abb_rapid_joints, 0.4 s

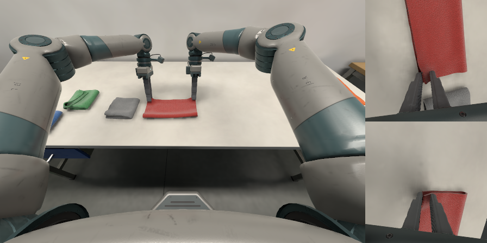R joints 100 7 -117 55 -52 92 -49, 664 -63 830, -38 -1 -93, -93 -1 38, 18. L joints 97 23 -107 67 116 -96 -49, 652 185 829, -38 0 -93, -93 -1 38, 18. Torso joints 571. Base. Head 0 52. Camera 132 1 1289, 61 0 -79, 0 -100 0
T_ROB_R: MoveAbsJ [99.9,7.2,-116.6,55.4,-52.5,92.1,-49.1], vmax, fine, tool0;
T_ROB_R: g_MoveTo 17.8;
T_ROB_L: MoveAbsJ [97.1,23.4,-107.2,67.0,116.2,-96.0,-48.5], vmax, fine, tool0;
T_ROB_L: g_MoveTo 17.8;
Set_torso [571.2];
Set_base [0.0,0.0,0.0];
Set_head [0.0,52.0];

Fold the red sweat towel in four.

T_ROB_R: MoveAbsJ [103.4,9.6,-118.5,63.9,-56.9,81.6,-45.1], vmax, fine, tool0;
T_ROB_L: MoveAbsJ [99.8,26.0,-108.6,74.4,111.0,-87.3,-44.9], vmax, fine, tool0;
Set_torso [570.0];
Set_base [0.0,-0.1,0.0];
